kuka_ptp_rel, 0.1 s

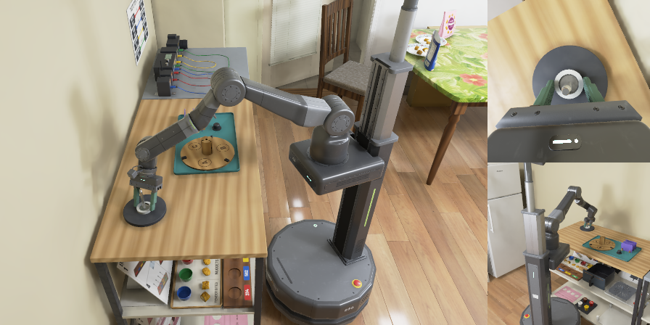R joints 7 73 44 27 51 109, 792 -75 32, 28 32 -91, 75 -66 0, 57. Torso joints 539. Base. Camera 834 1045 1089, -29 -72 -63, -93 37 0

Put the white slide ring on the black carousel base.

PTP_REL {A1 -0.01, A2 0.00, A3 0.07, A4 0.08, A5 -0.13, A6 -0.06}
GRIP(73.8)
